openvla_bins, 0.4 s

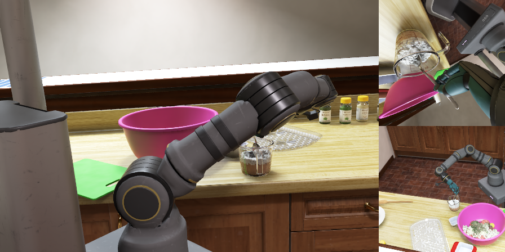R 161 -1 1047, -52 -3 85, -58 75 -33, 0, tips 14 32 104, 20 43 105, 6 41 105. Camera 414, -6 -97 -25

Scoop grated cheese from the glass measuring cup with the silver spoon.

116 131 121 152 136 92 0 127 128 128 128 128 128 128 128 128
